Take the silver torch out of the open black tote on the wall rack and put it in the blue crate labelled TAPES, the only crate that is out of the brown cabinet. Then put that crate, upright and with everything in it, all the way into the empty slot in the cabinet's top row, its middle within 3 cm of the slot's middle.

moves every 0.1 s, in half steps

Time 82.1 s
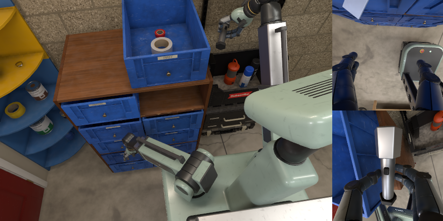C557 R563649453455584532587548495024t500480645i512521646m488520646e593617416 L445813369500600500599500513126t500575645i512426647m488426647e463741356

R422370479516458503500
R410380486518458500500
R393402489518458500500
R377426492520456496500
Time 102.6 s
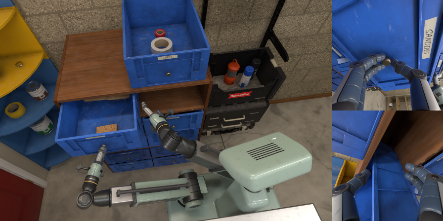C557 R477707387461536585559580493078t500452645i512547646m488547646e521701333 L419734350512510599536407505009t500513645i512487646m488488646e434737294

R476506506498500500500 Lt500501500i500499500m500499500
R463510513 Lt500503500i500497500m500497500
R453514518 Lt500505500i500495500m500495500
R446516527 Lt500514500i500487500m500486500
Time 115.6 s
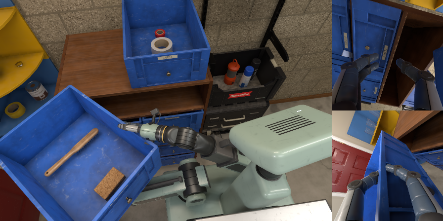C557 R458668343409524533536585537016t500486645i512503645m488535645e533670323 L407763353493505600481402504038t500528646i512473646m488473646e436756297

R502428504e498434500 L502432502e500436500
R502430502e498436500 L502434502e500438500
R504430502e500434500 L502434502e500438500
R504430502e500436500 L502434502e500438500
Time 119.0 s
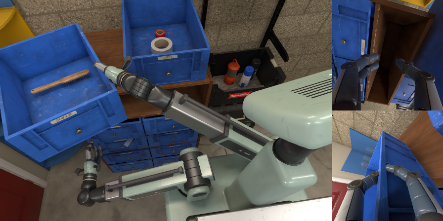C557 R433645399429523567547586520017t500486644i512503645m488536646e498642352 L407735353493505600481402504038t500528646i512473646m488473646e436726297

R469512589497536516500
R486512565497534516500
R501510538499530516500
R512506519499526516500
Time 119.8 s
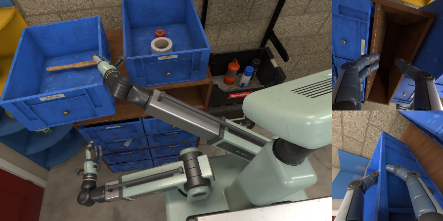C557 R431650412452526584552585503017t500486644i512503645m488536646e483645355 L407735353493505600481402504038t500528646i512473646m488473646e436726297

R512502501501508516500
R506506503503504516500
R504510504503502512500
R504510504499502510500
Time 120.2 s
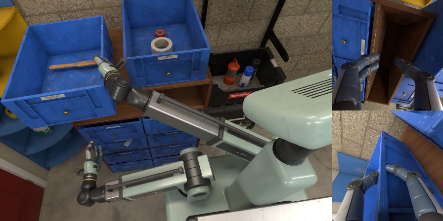C557 R432652412455525586552585502017t500486644i512503644m488535647e482647354 L407735353493505600481402504038t500528646i512473646m488473646e436726297

R504508502490502505500
R502506502486502503500
R502502500484502501500
R502500502484502501500
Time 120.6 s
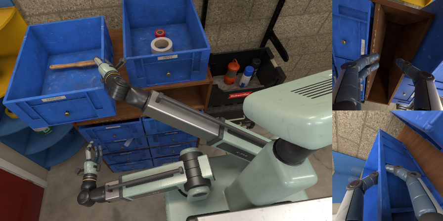C557 R432654412456530585555583499015t500486644i512502644m488534648e481646355 L407735353493505600481402504038t500528646i512473646m488473646e436726297

R504498502t500519490m500474493
R504496502490502505500m500470491
hold
hold
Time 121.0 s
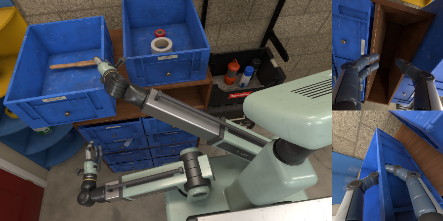C557 R432654412457534584557582496014t500486643i512502643m488533648e481644355 L407735353493505600481402504038t500528646i512473646m488473646e436726297

hold
R502500502499500492500t500515494i500484491m500478494
Rt500505498i500494497m500492498
Rt500499500i500501500m500502500
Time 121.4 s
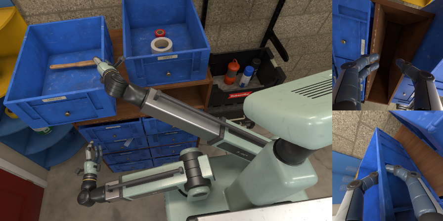C557 R432654412458535584560580496014t500486644i512502644m488531648e480643355 L407735353493505600481402504038t500528646i512473646m488473646e436726297

Rt500497500i500503500m500506500
Rt500495500i500505500m500508500
Rt500480501i500527502m500517499
Rt500466501i500535503m500523499
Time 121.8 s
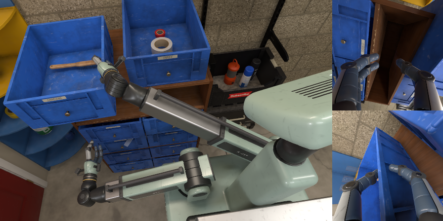C557 R432654412458536584560580496042t500472645i512518646m488544648e480643356 L407735353493505600481402504038t500528646i512473646m488473646e436726297

R502500502t500473501m500514499
Rt500487500i500521500m500503499
Rm500494499
Ri500507500m500492500
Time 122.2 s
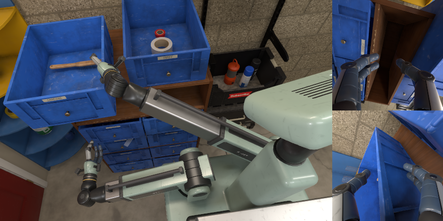C557 R432655412458536583559580495078t500453645i512543647m488552647e480643356 L407735353493505600481402504038t500528646i512473646m488473646e436726297

hold
hold
R517492490t500499500i500502500m500499500
R530486477500502500500
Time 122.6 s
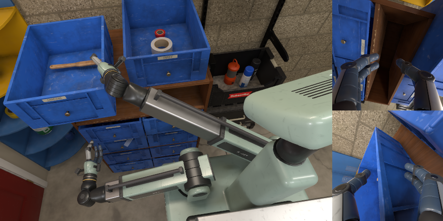C557 R433654411458536583560580495077t500453645i512546647m488546647e480643355 L407735353493505600481402504038t500528646i512473646m488473646e436726297

R546476456m500501500
R559464441502502502500
R575448435510502505500
R587432440519504510500
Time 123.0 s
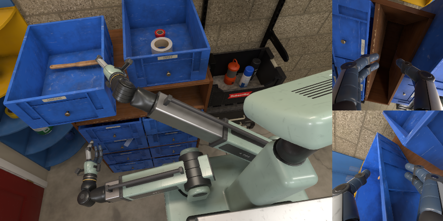C557 R442649402459533585558581497078t500452645i512547647m488547647e488640348 L407735353493505600481402504038t500528646i512473646m488473646e436726297

R595418456529504516500
R598410474538504521500
R596410492542502524500
R593412504544502526500
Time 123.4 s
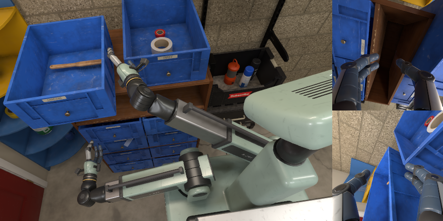C557 R456635398457511590549586512078t500452645i512547647m488547647e502640340 L407735353493505600481402504038t500528646i512473646m488473646e436726297

R586418515544500526500
R582424521547498528500
R579430527547496528500
R575436532547494528500
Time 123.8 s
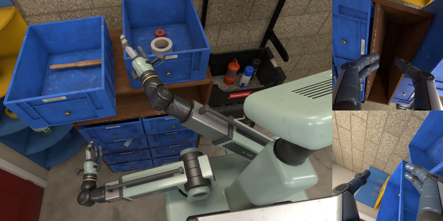C557 R469622401457483589535587534078t500452645i512547647m488547647e515645342 L407735353493505600481402504038t500528646i512473646m488473646e436726297

R573444536544492526500
R573450538544488526500
R574456540544484524500
R576462544544480520500
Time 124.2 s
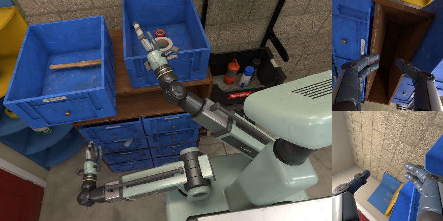C557 R480613407456456578520580556078t500452645i512547647m488547647e526652351 L407735353493505600481402504038t500528646i512473646m488473646e436726297

R581480559537474511500
R587500577530472501500
R596516592517474492500
R605524599505480486500
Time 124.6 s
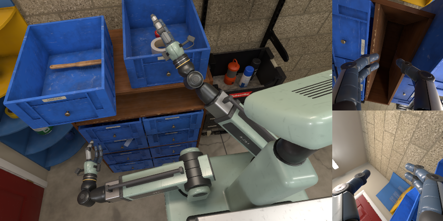C557 R493612418447444563510570570078t500452645i512547647m488547647e541658365 L407735353493505600481402504038t500528646i512473646m488473646e436726297

R616518594498484482500
R627506581496488482500
R637494558494486480500
R640490540488486475500
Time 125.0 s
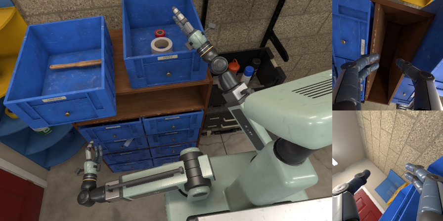C557 R512613430436451559511570570078t500452645i512547647m488547647e561658377 L407735353493505600481402504038t500528646i512473646m488473646e436726297

R625502527478488472500
R606516523469496469500
R586534525461504469500
R577544528457512472500
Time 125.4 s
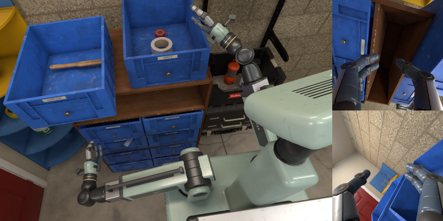C557 R528616434428472563522577559078t500452645i512547647m488547647e579651379 L408735353493505600481402504038t500528646i512473646m488473646e436726297

R573552530456518474500
R573556528458522476500
R573562528458524478500
R570566526458526478500
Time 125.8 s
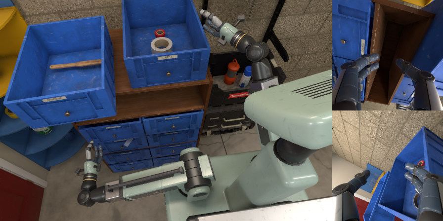C557 R539626439433497574538584538078t500452645i512547647m488547647e586646377 L408735353493505600481402504038t500528646i512473646m488473646e436726297

R566570526458528478500
R563576527460530477500
R557580531460530479500
R549582536462530481500
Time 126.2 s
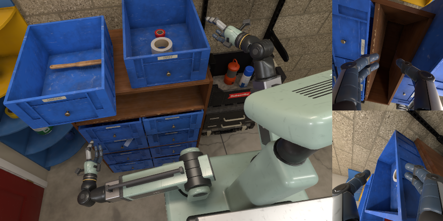C557 R549639443446521582552585512078t500452645i512547647m488547647e588644377 L408735353493505600481402504038t500528646i512473646m488473646e436726297

R532580545468530483500
R513574553475526484500
R491558555483520487500
R478542550
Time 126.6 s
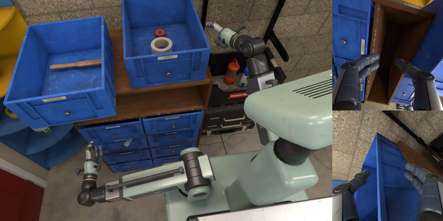C557 R551650451460536584559581494078t500452645i512547647m488547647e584645382 L408735353493505600481402504038t500528646i512473646m488473646e436726297

R481524536
R490512521500504498500
R497504508
hold
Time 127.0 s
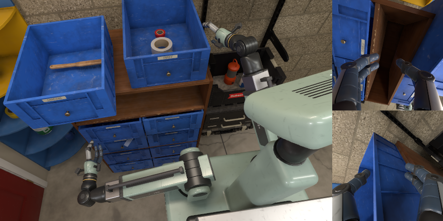C557 R549653454462537585560580492078t500452645i512547647m488547647e580646385 L408735353493505600481402504038t500528646i512473646m488473646e436726297

hold
hold
R491500509
R479502518
R468504527
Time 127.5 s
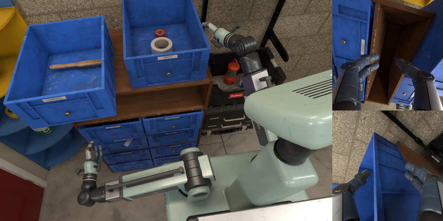C557 R547653455462537585560580492078t500452645i512547647m488547647e579646386 L408735353493505600481402504038t500528646i512473646m488473646e436726297

R461506531
R459506532
R461506531
R466506529
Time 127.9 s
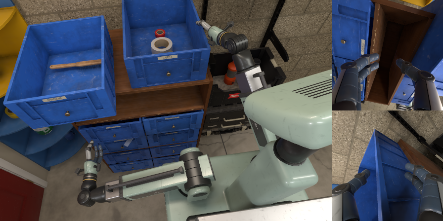C557 R541654460462537585560580492078t500452645i512547647m488547647e573646390 L408735353493505600481402504038t500528646i512473646m488473646e436726297

R474506524
R483502515
hold
hold
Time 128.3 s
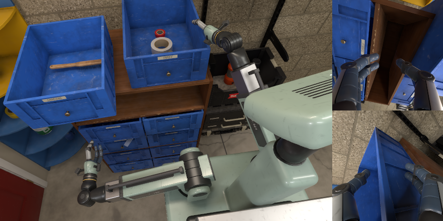C557 R537654462462537585560580492078t500452645i512547647m488547647e570646393 L408735353493505600481402504038t500528646i512473646m488473646e436726297

R500500502t500505500i500495500m500495500
hold
Ri500495500
Rt500505500i500495500m500495500
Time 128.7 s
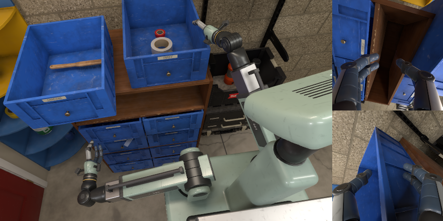C557 R537654462462537585560580492069t500457645i512542647m488543647e570647393 L408735353493505600481402504038t500528646i512473646m488473646e436726297

Rt500505500i500495500m500495500
Rt500505500i500495500m500495500
Rt500505500i500495500m500495500
Rt500505500i500495500m500495500
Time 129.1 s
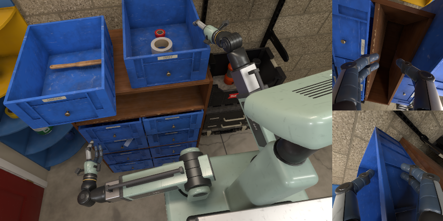C557 R537654462462537585560580492056t500463645i512536647m488537647e570646393 L408735353493505600481402504038t500528646i512473646m488473646e436726297

Rt500505500i500495500m500495500
Rt500505500i500495500m500495500
Rt500505500i500495500m500495500
Rt500504500i500495500m500499500
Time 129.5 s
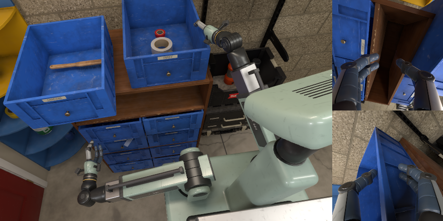C557 R537654462462537585560580492046t500469645i512531647m488533647e570646393 L408735353493505600481402504038t500528646i512473646m488473646e436726297

Rt500504501i500495500
Rt500504501i500495500
Rt500505500i500495500
Rt500506500i500495500
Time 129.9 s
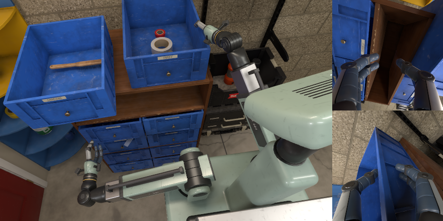C557 R537654462462537585560580492038t500474646i512525647m488533647e570646393 L408735353493505600481402504038t500528646i512473646m488473646e436726297

Rt500506500i500495500
Rt500506500i500495500
Rt500506500i500495500
Rt500506500i500495500
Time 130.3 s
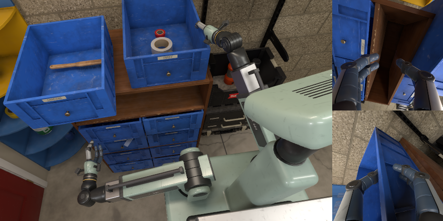C557 R537654462462537585560580492029t500481646i512520647m488533647e570646393 L408735353493505600481402504038t500528646i512473646m488473646e436726297

Rt500506500i500495500
Rt500506500i500495500
Rt500501500i500495500
Ri500494500
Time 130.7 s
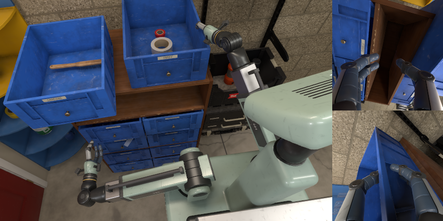C557 R537654462462537585560580492021t500485646i512513647m488534647e570646393 L408735353493505600481402504038t500528646i512473646m488473646e436726297

R502500502500500502500i500494500
Rt500500499i500494500
Ri500494499
Rt500507497i500496498m500495499
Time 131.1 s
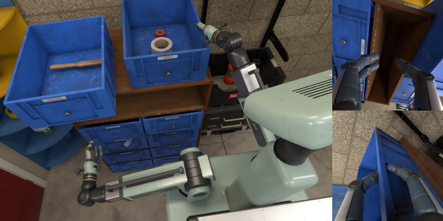C557 R537654462462537585559580492018t500485646i512506646m488534647e570647393 L408735353493505600481402504038t500528646i512473646m488473646e436726297

Rt500517493i500490495m500487497
Rt500525487i500485491m500479494
Rt500526486i500485491m500477493
Rm500477494
